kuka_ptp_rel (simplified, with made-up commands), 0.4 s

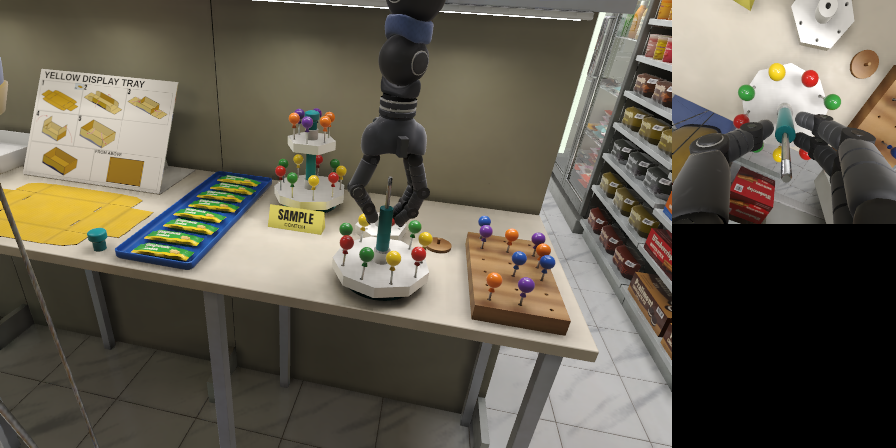R joints -31 125 -44 126 -8 -6 -155, 305 -675 115, 1 0 -100, 2 -100 0, 26, tips 0 -25 176, 15 24 178, -15 24 178. Torso joints 882. Base. Camera -384 -432 464, 87 -19 -46, -19 -98 5

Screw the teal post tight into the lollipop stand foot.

GRIP(16.5)
SET_thumb({thumb_x 0.0, thumb_y 3.4, thumb_z 0.0})
SET_index({index_x 0.0, index_y -4.4, index_z 0.1})
SET_middle({middle_x 0.0, middle_y -5.9, middle_z 0.0})
